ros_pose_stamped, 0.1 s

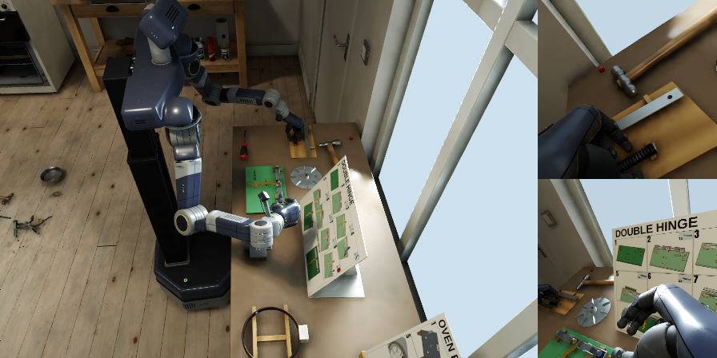R 386 -373 1040, -7 82 -57, 100 9 0, 22, tips 15 28 125, 24 65 125, 6 65 125, -10 40 66, -21 39 59. L 539 144 871, -1 -13 -99, -100 8 0, 13, tips 15 -27 124, 16 -66 125, 6 -44 74, -10 -40 66, -22 -39 60. Base. Camera 218 -1193 2077, 10 67 -74, 99 -14 0
right_pose: {position: {x: 0.3857, y: -0.3729, z: 1.0398}, orientation: {x: -0.598, y: -0.655, z: -0.312, w: 0.340}}
right_gripper: {position: 0.0220}
right_thumb: {thumb_x: 0.0150, thumb_y: 0.0283, thumb_z: 0.1246}
right_index: {index_x: 0.0239, index_y: 0.0653, index_z: 0.1254}
right_middle: {middle_x: 0.0062, middle_y: 0.0652, middle_z: 0.1248}
right_ring: {ring_x: -0.0096, ring_y: 0.0402, ring_z: 0.0662}
right_little: {little_x: -0.0214, little_y: 0.0393, little_z: 0.0595}
left_pose: {position: {x: 0.5392, y: 0.1436, z: 0.8706}, orientation: {x: 0.676, y: -0.734, z: 0.045, w: 0.050}}
left_gripper: {position: 0.0126}
left_thumb: {thumb_x: 0.0151, thumb_y: -0.0272, thumb_z: 0.1243}
left_index: {index_x: 0.0156, index_y: -0.0659, index_z: 0.1252}
left_middle: {middle_x: 0.0060, middle_y: -0.0436, middle_z: 0.0744}
left_ring: {ring_x: -0.0097, ring_y: -0.0404, ring_z: 0.0663}
left_little: {little_x: -0.0216, little_y: -0.0390, little_z: 0.0597}
base: {forward: 0.0000, left: 0.0000, turn_left: 0.000}

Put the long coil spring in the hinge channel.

right_pose: {position: {x: 0.3857, y: -0.3727, z: 1.0399}, orientation: {x: -0.598, y: -0.655, z: -0.312, w: 0.340}}
right_gripper: {position: 0.0225}
right_thumb: {thumb_x: 0.0154, thumb_y: 0.0277, thumb_z: 0.1244}
right_index: {index_x: 0.0239, index_y: 0.0651, index_z: 0.1256}
right_middle: {middle_x: 0.0061, middle_y: 0.0653, middle_z: 0.1248}
right_ring: {ring_x: -0.0096, ring_y: 0.0402, ring_z: 0.0664}
right_little: {little_x: -0.0208, little_y: 0.0393, little_z: 0.0586}
left_pose: {position: {x: 0.5392, y: 0.1435, z: 0.8704}, orientation: {x: 0.676, y: -0.734, z: 0.045, w: 0.050}}
left_gripper: {position: 0.0058}
left_thumb: {thumb_x: 0.0151, thumb_y: -0.0316, thumb_z: 0.1243}
left_index: {index_x: 0.0156, index_y: -0.0624, index_z: 0.1252}
left_middle: {middle_x: 0.0059, middle_y: -0.0436, middle_z: 0.0749}
left_ring: {ring_x: -0.0097, ring_y: -0.0404, ring_z: 0.0664}
left_little: {little_x: -0.0215, little_y: -0.0390, little_z: 0.0597}
base: {forward: 0.0000, left: -0.0001, turn_left: 0.000}
